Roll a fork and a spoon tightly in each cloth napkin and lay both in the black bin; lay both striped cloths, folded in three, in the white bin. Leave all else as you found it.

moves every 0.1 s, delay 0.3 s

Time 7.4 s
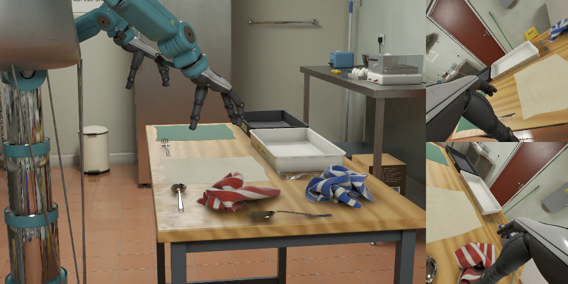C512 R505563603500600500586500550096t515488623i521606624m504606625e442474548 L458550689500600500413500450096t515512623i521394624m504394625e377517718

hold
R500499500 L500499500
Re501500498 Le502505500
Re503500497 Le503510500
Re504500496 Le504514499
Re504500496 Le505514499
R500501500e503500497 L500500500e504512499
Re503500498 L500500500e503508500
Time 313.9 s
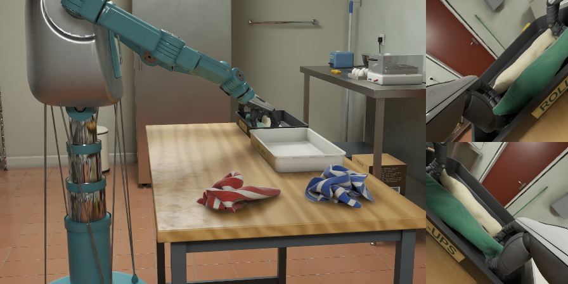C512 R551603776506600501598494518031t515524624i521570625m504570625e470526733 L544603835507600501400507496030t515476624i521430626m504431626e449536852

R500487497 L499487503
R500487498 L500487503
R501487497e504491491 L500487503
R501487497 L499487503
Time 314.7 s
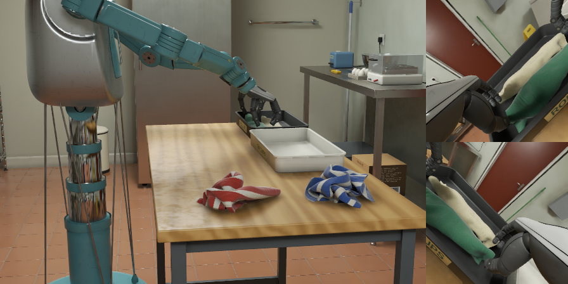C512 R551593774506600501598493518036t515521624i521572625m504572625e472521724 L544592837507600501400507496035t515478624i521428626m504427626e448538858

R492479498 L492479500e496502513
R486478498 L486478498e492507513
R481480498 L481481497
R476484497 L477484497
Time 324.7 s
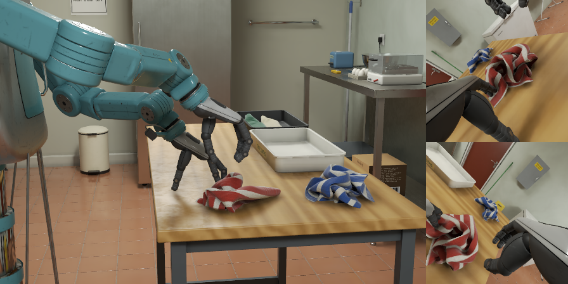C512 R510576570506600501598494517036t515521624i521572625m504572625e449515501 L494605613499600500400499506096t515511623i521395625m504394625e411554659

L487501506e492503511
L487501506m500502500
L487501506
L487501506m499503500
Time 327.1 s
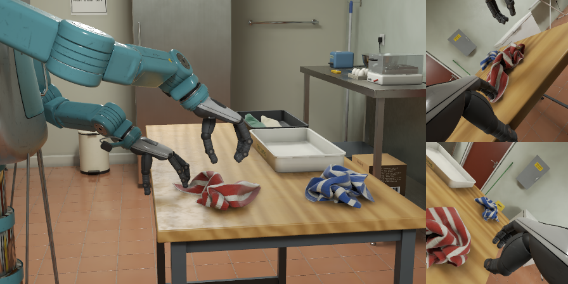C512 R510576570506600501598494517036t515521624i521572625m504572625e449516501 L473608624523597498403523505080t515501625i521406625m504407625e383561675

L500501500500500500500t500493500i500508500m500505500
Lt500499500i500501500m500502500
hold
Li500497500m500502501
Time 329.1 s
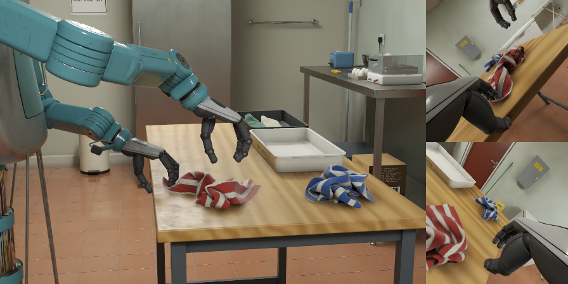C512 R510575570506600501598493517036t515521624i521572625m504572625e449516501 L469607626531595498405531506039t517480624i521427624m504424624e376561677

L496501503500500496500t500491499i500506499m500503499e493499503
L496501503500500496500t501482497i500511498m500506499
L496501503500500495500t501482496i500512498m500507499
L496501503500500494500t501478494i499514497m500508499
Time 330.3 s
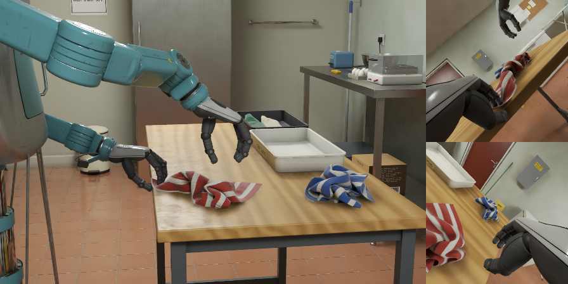C512 R510576570506600501598494517036t515521624i521572625m504572625e449516501 L465608630554584497416554504018t517468623i521437624m505432625e361561673

L496500500500500495500i500502500m500502500
L497499499t500496499i500503499m500502500
L497499499500500501500t500502501i500500501m500501501
L499498500500500504500t500500501i500502501m500504501
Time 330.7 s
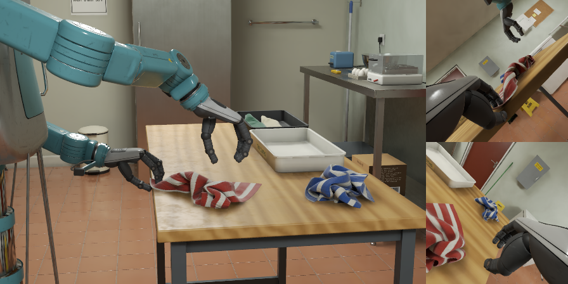C512 R510576570506600501598494517036t515521624i521572625m504572625e449516501 L464608631563578497423563504015t515466623i521438625m505434625e357561671

L500497500500500507500e495500495
L500497500t500497501i500505500m500505500
L499498499t500497501i500506500m500506500
Lt500496500i500506500m500506500
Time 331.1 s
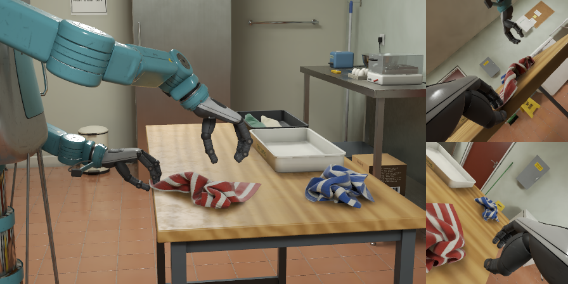C512 R510575570506600501598494517036t515521624i521572625m504572625e449516501 L463607631561579497421561504012t515466624i521439626m505437626e356561670

Lt500495500i500506500m500506500
L500500500t500494499i500507499m500506499
Lt500495500i500508498m500507499
Lt500493499i500504499m500507499
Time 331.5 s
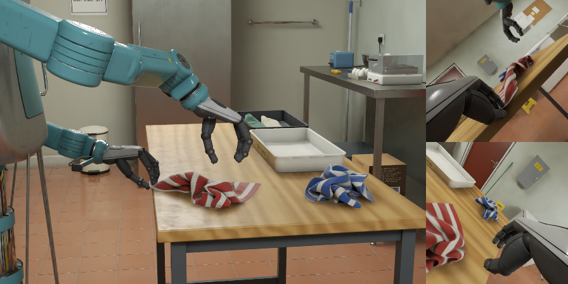C512 R510576570506600501598494517036t515521624i521572625m504572625e449516501 L463607630558581497419559504003t516462625i521444626m505443626e355561669

Lt500496499i500505499m500503499
Lt501485495i499513496m500506497
Lt502475490i498519492m500509495
Lt503469486i497522490m501512494
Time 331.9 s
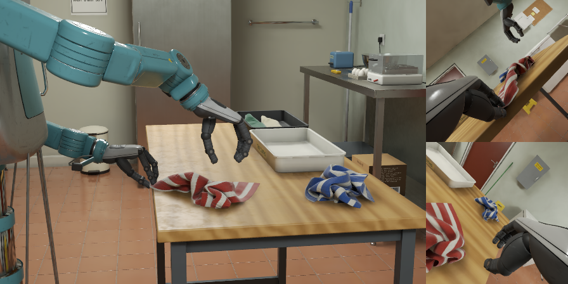C512 R510576570506600501598494517036t515521624i521572625m504572625e449516501 L463606630559581497419559504000t516461626i521446627m504447627e355561670

hold
Lt503474488i499520491m500510494
Lt502479491i498517493m499508496
Lt501482493i499514494m499507496
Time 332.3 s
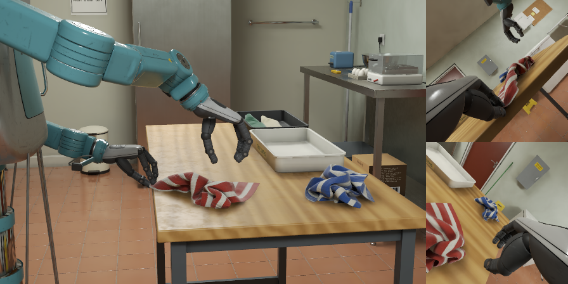C512 R510576570506600501598494517036t515521624i521572625m504572625e449516501 L463606630559581497419559505000t515460625i521447626m506448626e355561670

Lt503481493i501515494
Lt503480493i501516494
Lt502479492
Lt502478491i497517493m501508496
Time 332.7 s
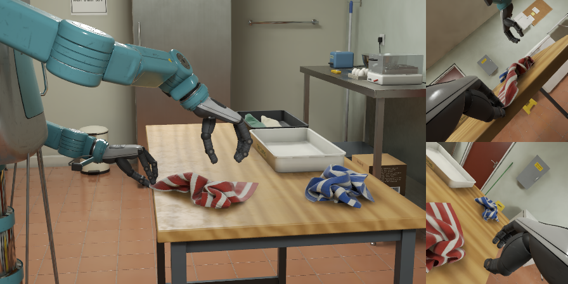C512 R510576570506600501598494517036t515521624i521572625m504572625e449516501 L463606630559581497419559505000t515460625i522447626m503448626e355561670

Lt503476490
Li498517493
Lt504474489i500518492m502509496
Li498518492
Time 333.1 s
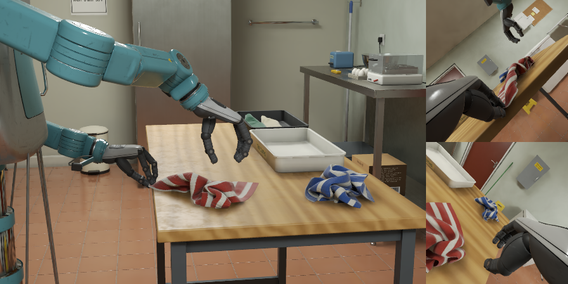C512 R510575570506600501598494517036t515521624i521572625m504572625e449516501 L463606630559581497419559505000t513460625i519449626m503448626e355561670

Lt504473488m501510495
Lt505476490i497514493
Lt506476490i497513494
Lt506475489i497514493
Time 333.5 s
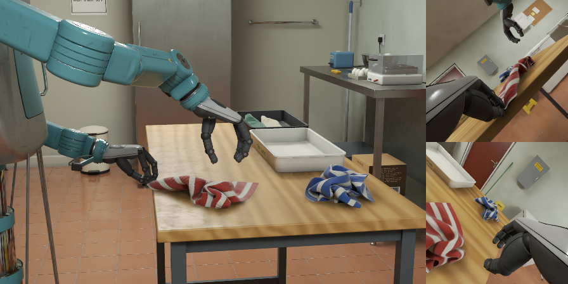C512 R510575570506600501598494517036t515521624i521572625m504572625e449516501 L463606630559581497419559505000t512457624i522453624m504448626e355561670

Lt507475489i498515493
Lt507474488i497515492m502510495
Lt507473487i497516492
hold
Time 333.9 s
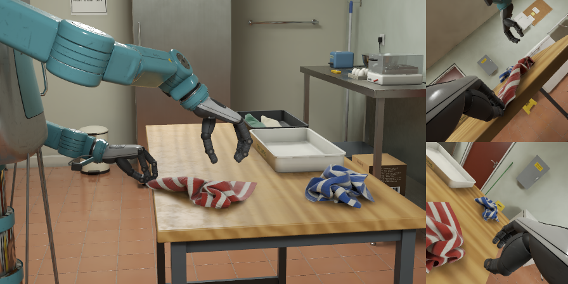C512 R510575570506600501598494517036t515521624i521572625m504572625e449516501 L463606630559581496419559504000t512457624i522454624m503449625e355561670

hold
hold
Lt507473487
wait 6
R499500500t500497500i500503500m500503500 L502492501500500500500
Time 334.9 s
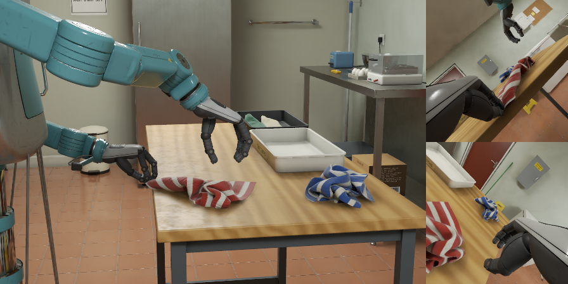C512 R510575570506600501598494517036t515521624i521572625m504572625e449516501 L463606630559581497419559505000t511457624i521455624m504449624e355561670

R498499500500499499500t500491500i500509500m500509500 L504481501500501499500
R497499499500499498500t500488500i500511500m500511500 L507474500499501497500
R497499499501499498500t500491500 L508474501499501497500
R497499499 L510473501500501497500
R498498499500499499500 L513473501500501497500m501512494
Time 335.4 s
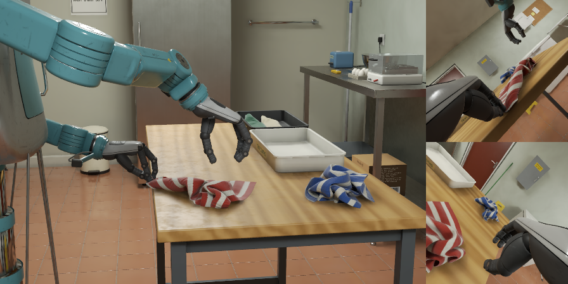C512 R510575570507600501598492518047t515516624i521578625m504578626e448516501 L464601631559580496420559505000t511456624i521456624m504448625e356560672

R497499499500499499500 L514473502500500497500
R497499499500499498500 L514473502499500497500
R497499499501499498500 L514473502499501496500
R497499500 L514473503500501496500e517497512
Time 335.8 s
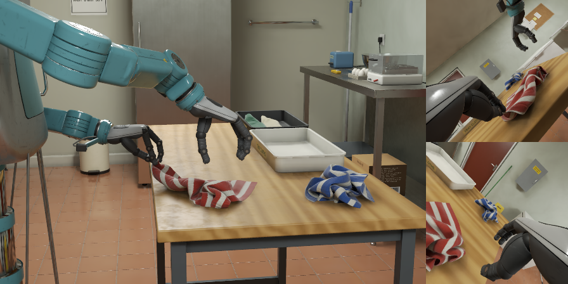C512 R509575570509600502598490519059t515509624i521584625m504584625e448516499 L468589631563578495423563506000t511455623i520457623m504447626e360560676

R497499500501499499500 L514473503500501497500
R497499499500499499500 L515473503500501497500
R497499499500499499500 L515473503500501497500
R497499499500499498500 L515472504500500497500
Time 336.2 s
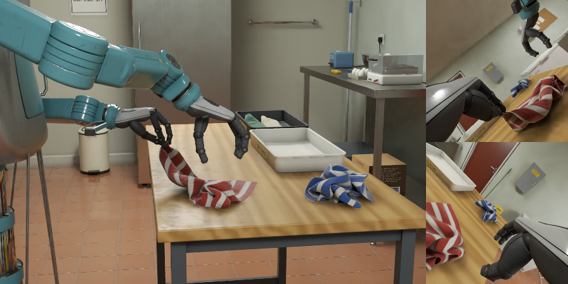C512 R507574570512599503597488520059t515509624i521584625m504584625e447516497 L474578632566574494426567506000t511455623i520457623m504447626e367559681

R497499499 L515472504499500496500
R497499499501499499500 L514473504499501496500
R497498500501499499500 L514473504500501497500
R497498499500499498500 L514473504500501497500
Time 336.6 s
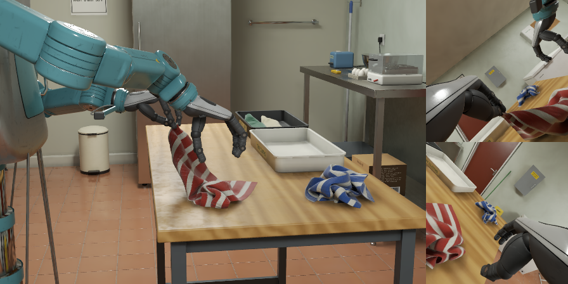C512 R506574569514599503597486522059t515509624i521584625m504584625e446516496 L481566633569572493429570507000t510456623i520457623m504447626e374558684

R498499499500499498500 L513474504500501497500e519493510
R497499499 L513474504499501497500e519492510
R497499499501499499500 L512475505499501497500e518492508
R497499499 L512475505500500497500e517493506
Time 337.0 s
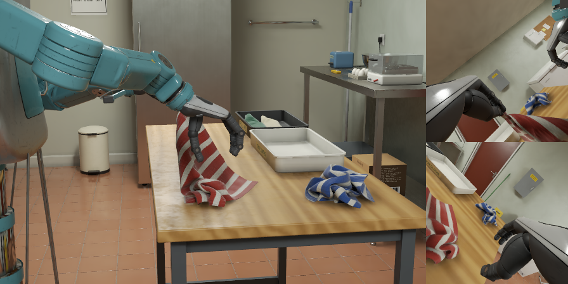C512 R505573569516599504596484523059t515509624i521584625m504584625e445516495 L487554635573568492432573507000t510456623i520457623m504447626e382555687

R497499499500499498500 L512475504500500497500
R497499499 L511476504500501497500
R497499499500499499500 L510477504500501497500
R497499499501499499500 L510478504500501497500
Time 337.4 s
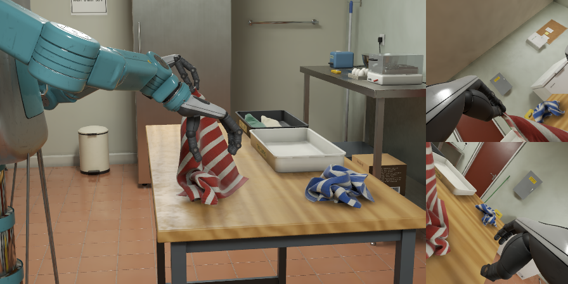C512 R504572569518598505595482524059t515509624i521584625m504584625e444517493 L492544636575565491435576507000t510456623i520457623m504447626e390552690

R497499499501499498500 L510479504
R497499500 L509480505499500498500
R498498500500499499500 L508481505499500497500
R498498499500499499500 L507482504
